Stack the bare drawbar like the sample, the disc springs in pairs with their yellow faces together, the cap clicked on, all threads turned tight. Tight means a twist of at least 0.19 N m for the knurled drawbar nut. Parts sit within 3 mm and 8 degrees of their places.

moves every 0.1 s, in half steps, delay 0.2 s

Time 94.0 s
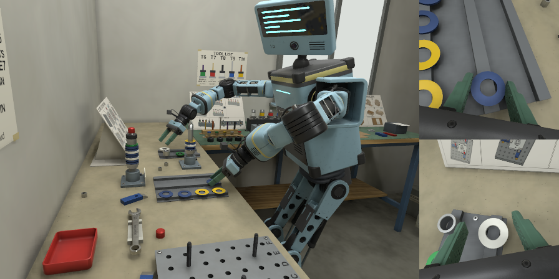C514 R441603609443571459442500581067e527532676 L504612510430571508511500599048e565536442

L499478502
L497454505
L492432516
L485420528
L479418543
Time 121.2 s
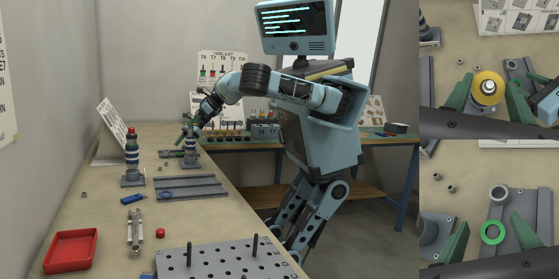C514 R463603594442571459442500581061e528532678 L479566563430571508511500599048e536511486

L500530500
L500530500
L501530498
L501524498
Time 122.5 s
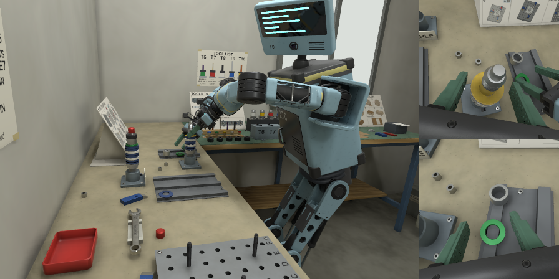C514 R463603594442571459442500581061e528532678 L479578563430571508511500599064e534517487

L564502455
L532514428
L493526410e534506425
L472530404
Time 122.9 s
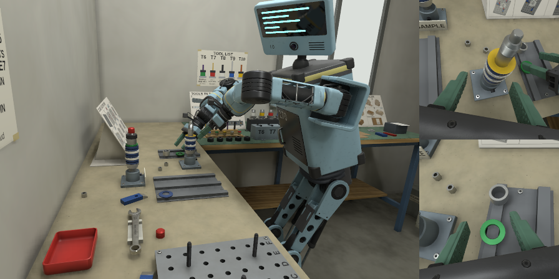C514 R463603594442571459442500581061e528532678 L492578556429570508511500599064e537516480

L463530406
L462532407
L462530407
L463528406
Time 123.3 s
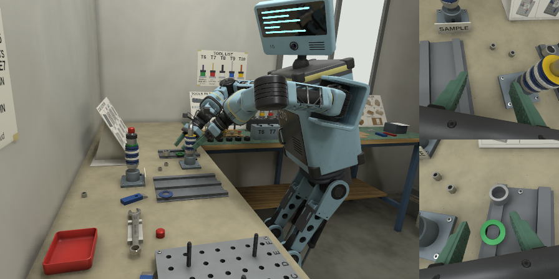C514 R463603594442571459442500581061e528532678 L486583537430571508511500599064e545519463

L463528406
L462530407
L462530407
L465530407e527504474
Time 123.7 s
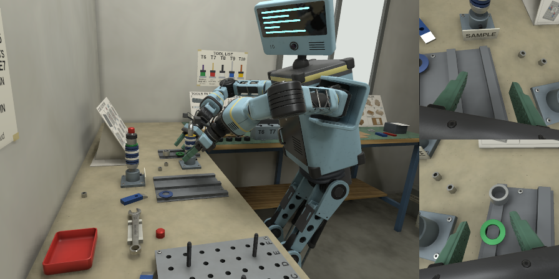C514 R463603594442571459442500581061e528532678 L478590517430571508511500599064e554522451

L465528407
L462528407
L463530410
L470526421
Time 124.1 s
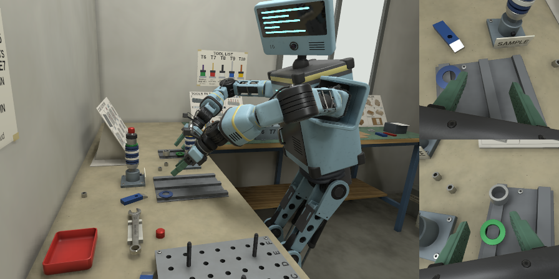C514 R463603594442571459442500581061e528532678 L469597494430571508511500599064e560524445

L478518440
L487508467
hold
hold
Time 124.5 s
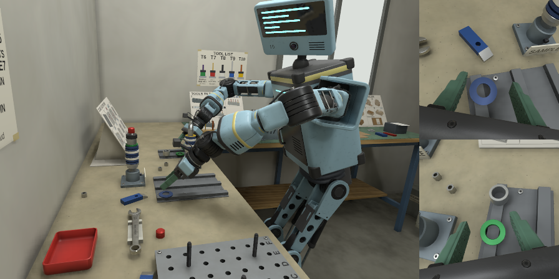C514 R463603594442571459442500581061e528532678 L463602478430571508511500599064e562525444

hold
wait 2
L501502503
hold
hold
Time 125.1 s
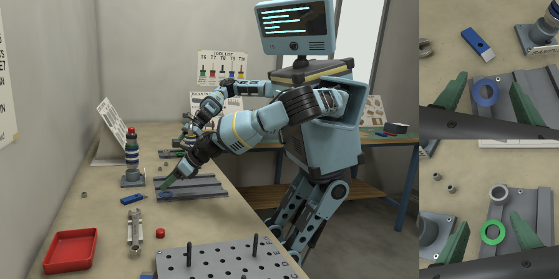C514 R463603594442571459442500581061e528532678 L463602478430571508511500599064e562525444

hold
L499526502
L500550504
L501550503
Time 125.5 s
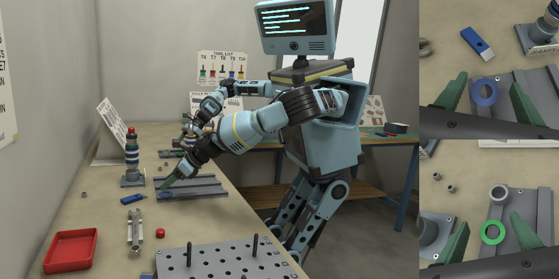C514 R463603594442571459442500581061e528532678 L463602478430571508511500599064e561525444

L499530502
L502516501
L500504500
hold
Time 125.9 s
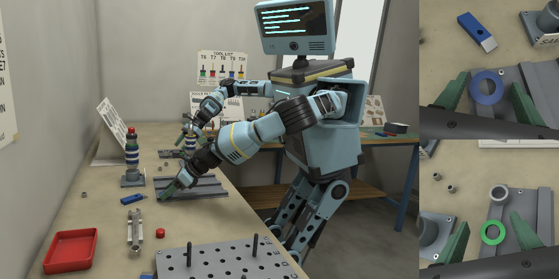C514 R463603594442571459442500581061e528532678 L463612479430571508511500599064e560532446

L500500500500500500471
hold
hold
hold
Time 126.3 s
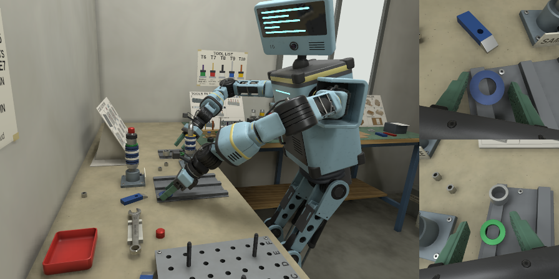C514 R463603594442571459442500581061e528532678 L463612479430571508511500599053e560532446

hold
hold
L498478503
L498452503
L501428505
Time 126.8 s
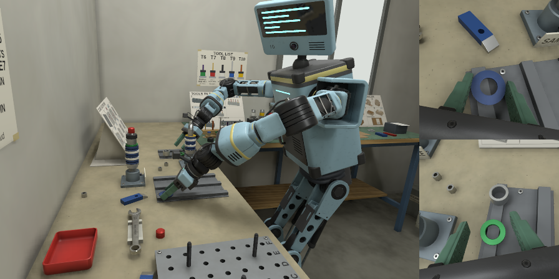C514 R463603594442571459442500581061e528532678 L463612479430571507511500599049e560532446

L505416515
L507414535
L514424555
L519436574
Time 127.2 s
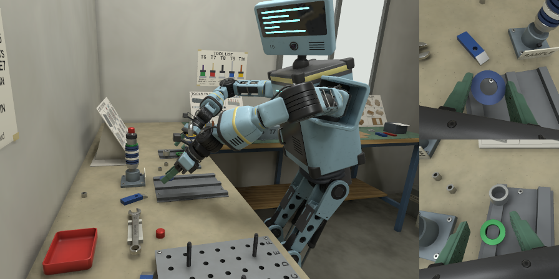C514 R463603594442571459442500581061e528532678 L463595482429570508511500599049e562523444

L520448584
L519452588
L521454590
L522454588
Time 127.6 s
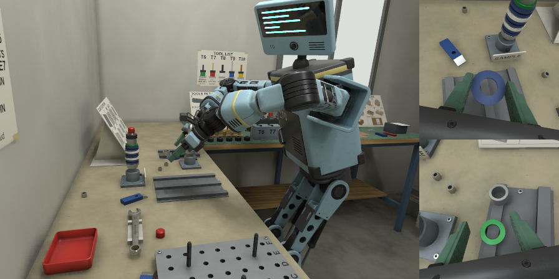C514 R463603594442571459442500581061e528532678 L468582498430571508511500599049e561515446

L522454588
L522454588
L522456588
L522454588
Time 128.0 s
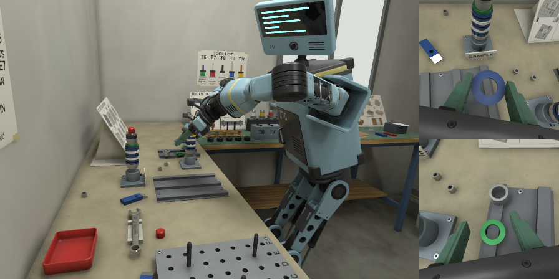C514 R463603594442571459442500581061e528532678 L472573515430571508511500599049e555510453

L521454590
L520458591
L517462592
L511474595e470474578
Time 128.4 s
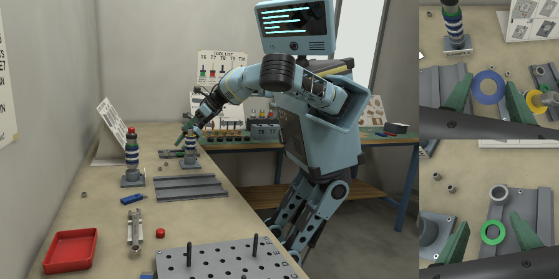C514 R463603594442571459442500581061e528532678 L477562537430571508511500599049e548504464

L506486595
L498500581
L493512559
L493510531502500501500
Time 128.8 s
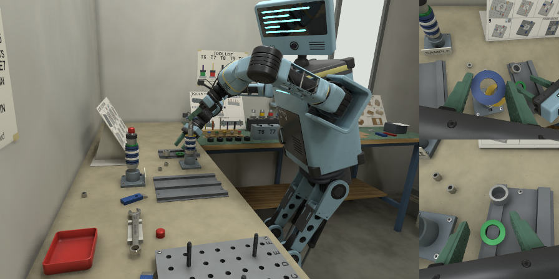C514 R463603594442571459442500581061e528532678 L480557558430571507511500599049e542498480

hold
hold
hold
hold
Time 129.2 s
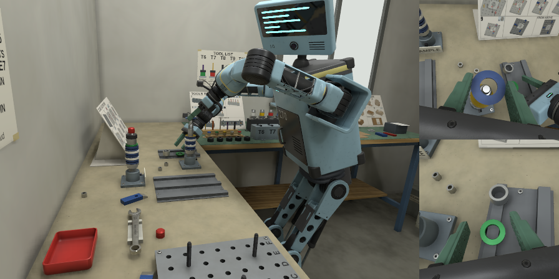C514 R463603594442571459442500581061e528532677 L478559563430571508511500599049e539500488

L500500500
L500512500
L501532498
L503540499
L502528501
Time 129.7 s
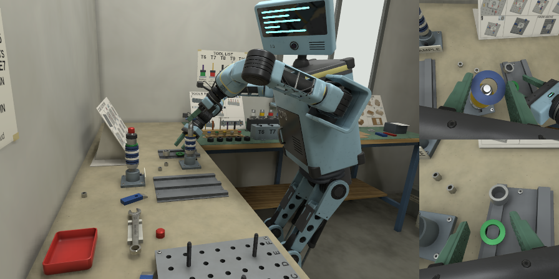C514 R463603594442571459442500581061e528532678 L479561563430571508511500599049e538501488

R500514500 L500516500
R499540497 L500514500
R499552497 L500518500
R498542499 L500526500
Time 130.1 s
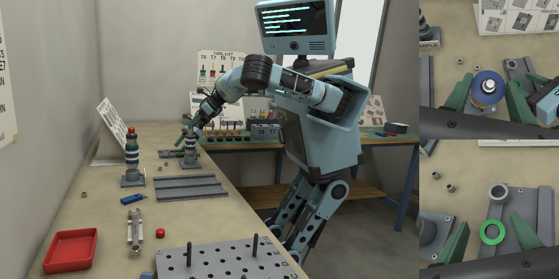C514 R463606594442571459442500581061e528533677 L479566563429570508511500599049e537504488

R499524502 L500528500
L500534500
R500502500500500500469 L502532501e495512509
L502522501
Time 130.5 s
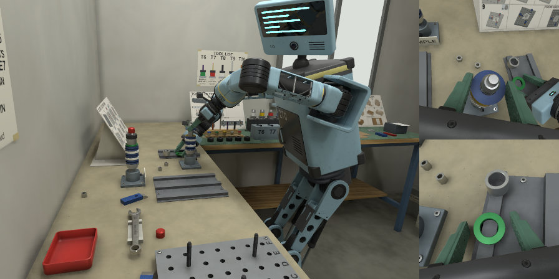C514 R463613594442571459442500581061e528539676 L478572563430570508511500599049e536507488

L502510501500500500516
hold
L501502498
hold
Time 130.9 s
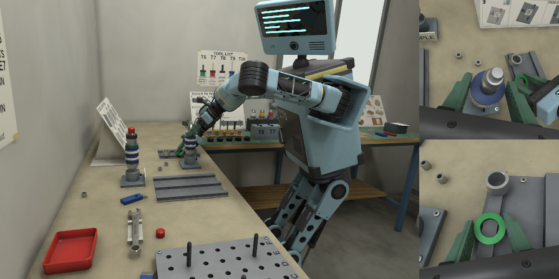C514 R463614594442571459442500581043e528539676 L479576563429570508511500599058e535509490

hold
L500500500
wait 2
R500478500 L524496496
R500454500 L545494487
R501426498 L552492459
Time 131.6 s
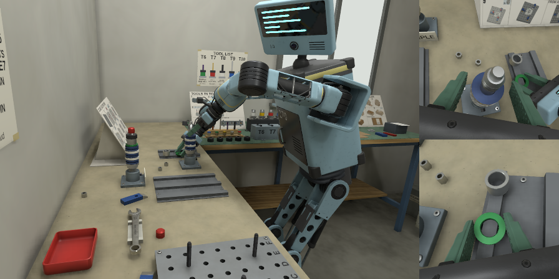C514 R463614594442571459442500581043e528539676 L479576563429570508511500599065e535510489

R504414498 L548496431
R507404492 L523500407500496500500
R512404488 L496508395498490499500
R515404483 L481510391498488499500
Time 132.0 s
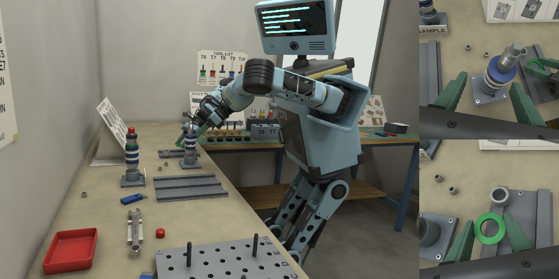C514 R463599594442570459442500581043e528529678 L489575555429570508511500599065e539507480

R519404481 L479510392500488500500e543502428
R522406476 L480508393500488500500
R525410471e506442490 L481508391500488500477
R525420454 L480508390500488500500
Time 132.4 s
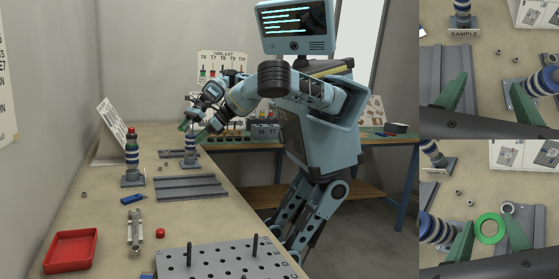C514 R466578590442571459442500581043e530517679 L487577531429570502503500600065e548508463

R528434438 L480508390500488500500
R528466421 L479512392500488500500
R526488413 L479508392500488500500
R522504425 L479508392498488499500e546526458
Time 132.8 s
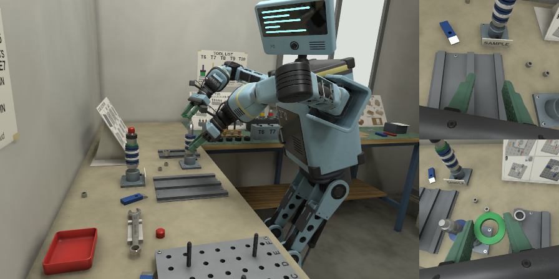C514 R472560580442571459442500581043e529506674 L482579507429570496494500600042e559510449

R516508442 L480508390498486499500
R509506470 L481510391500486500500
R502502492 L480506393499488502500
R500500500 L480508393500488500500
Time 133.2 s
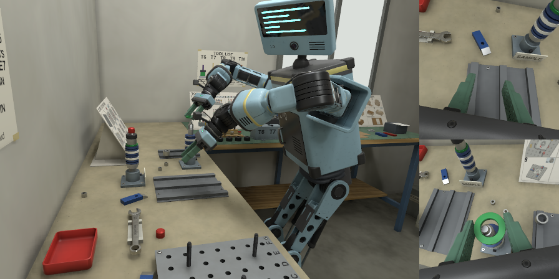C514 R477560564442571459442500581043e524505660 L478581483430571489484500599042e569515440

L480508393500488500500e527524481
L481510391500488500500
L481514391500488500500
L481520395499488502500
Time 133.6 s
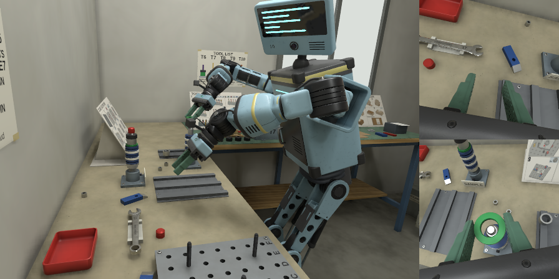C514 R477560563442570459442500581043e523505659 L474582462431571483476500597042e576519435

L485536400497488501500
L487552408498488499500
L488564418500488500500
L494564436500486500500
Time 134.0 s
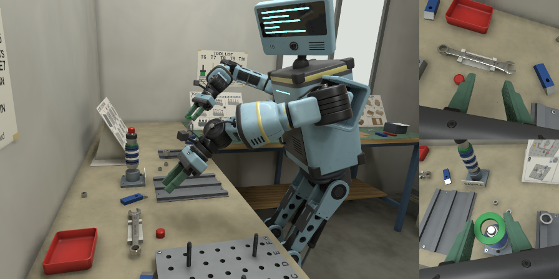C514 R477560563442570459442500581043e523505659 L470587439433571477468500595042e577523434

L498554457499488502500e477524512
L500530481499494502500
L500510496
hold
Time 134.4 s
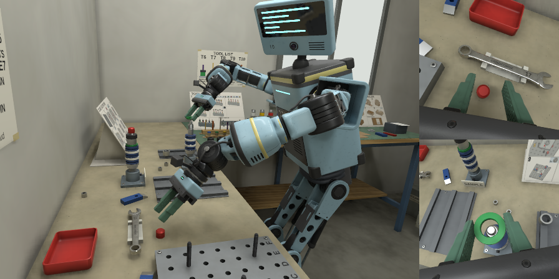C514 R477560563442570459442500581043e523505659 L468601421436571470458500591042e573529436

hold
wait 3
L500498500
hold
hold
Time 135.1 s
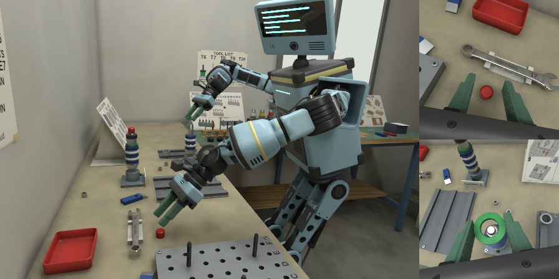C514 R477560563442570459442500581043e523505659 L468602421436570470457500590042e572529437

hold
R500524500
R498546499
R498546499e492520493
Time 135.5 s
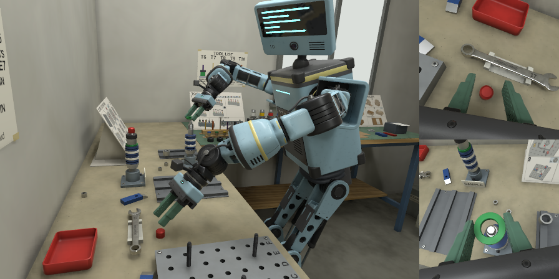C514 R477560563442570459442500581043e523505659 L468602421436570470457500590042e572529437

R498532499
R500538500
R500556500
R497540501
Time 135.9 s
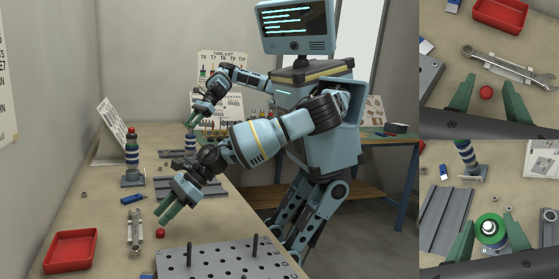C514 R477569563442570459442500581043e522509658 L468602421436570470457500590042e572529437

R499520502500500500516 L498498499
R500506500
hold
hold
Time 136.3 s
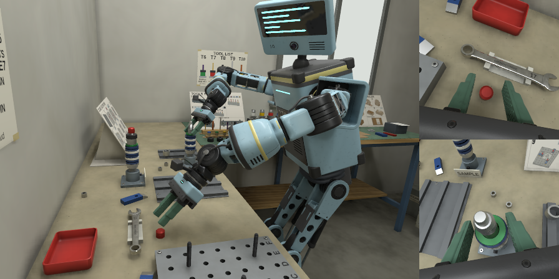C514 R477577563442571459442500581057e520514658 L468602421436570470457500590042e572529437

hold
hold
R516496512
R534496530
R538502553
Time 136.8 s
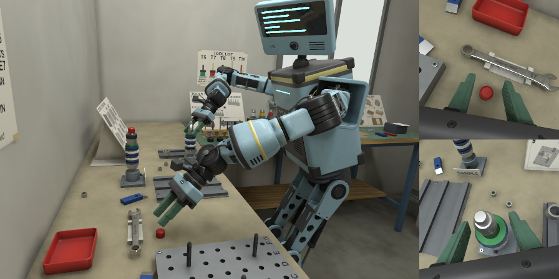C514 R477577563442571459442500581059e520515657 L468602421436570470457500590042e572529437

R531514572500500500493
R504530579
R473542577
R444548562
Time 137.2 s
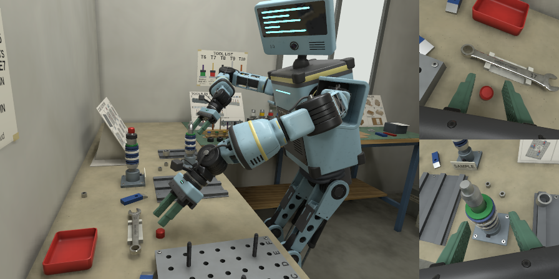C514 R484578573442570459442500581053e524515669 L468602421436570470457500590042e572529437

R428548546
R419546531
R413540517
R408538505
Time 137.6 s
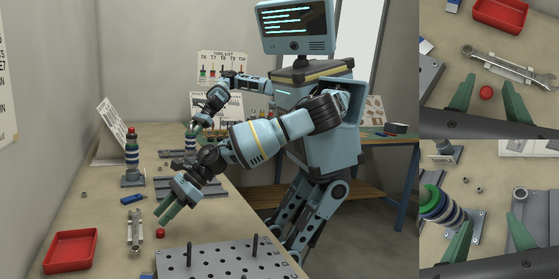C514 R474588587443571459442500581052e528521677 L468602421436570470457500590042e572529437

R409534499
R422530498
R439520496e481498454
R466510498e489496472
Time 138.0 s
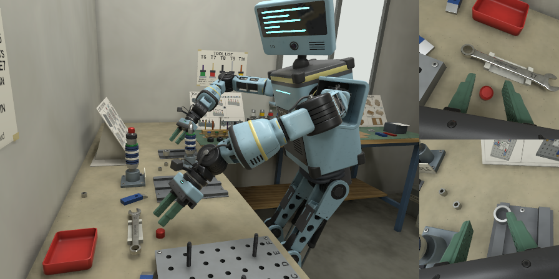C514 R454597590443571459442500581052e524523670 L468602421436570470457500590042e572529437

Re496498491
hold
hold
R502536501
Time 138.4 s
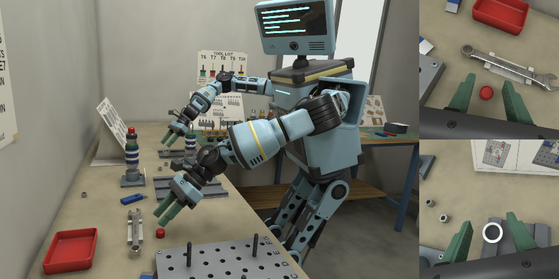C514 R446600589443571459442500581052e521523663 L468602421436570470457500590042e572529437

R500564500
R501558498
R498532499
R500516500
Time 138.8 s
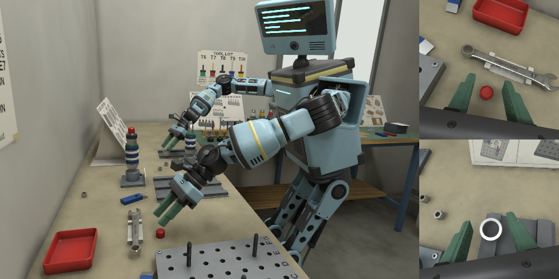C514 R446607589443571459442500581052e521528662 L468602421436570470457500590042e572529437

hold
hold
R501500498500500500469
hold
hold
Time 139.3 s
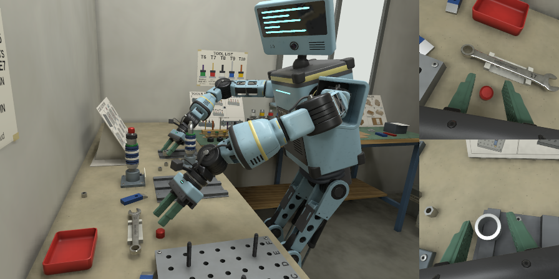C514 R446611589442571459442500581052e520532662 L468602421436570470457500590042e572529437

hold
hold
hold
R500476500
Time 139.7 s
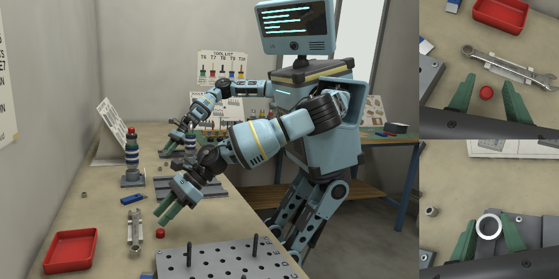C514 R446611589442571459442500581035e520532662 L468602421436570470457500590042e572529437

R504450498
R512422491
R525410482
R534402474
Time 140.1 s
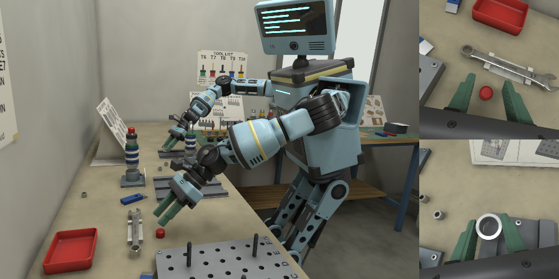C514 R447604589442571459442500581035e521528662 L468602421436570470457500590042e572529437

R543404467
R545406464
R546406462
R547408461
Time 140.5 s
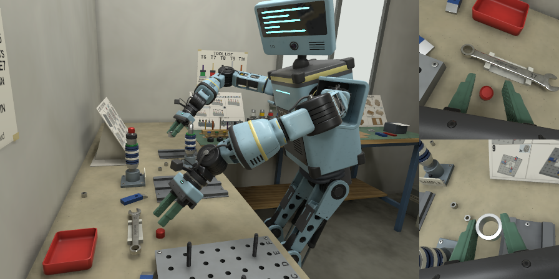C514 R455582583442571459442500581035e523515665 L468602421436570470457500590042e572529437

R550412460
R558426453
R565442446e506456471
R560474450e501468468
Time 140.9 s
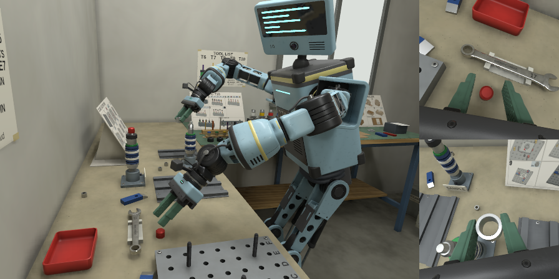C514 R465563574442571459442500582035e526503664 L468602421436570470457500590042e572529437

R548500459
R527512479
hold
hold
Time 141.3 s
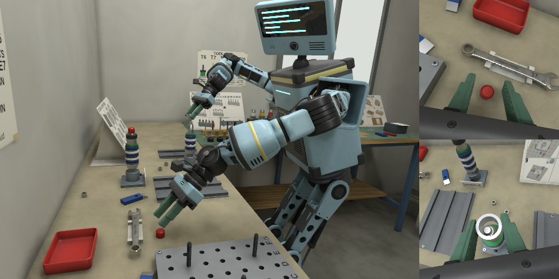C514 R477558565442571459442500582035e526497658 L468603421436571470457500590042e572529437

hold
R499506497
R497514493
R499524495
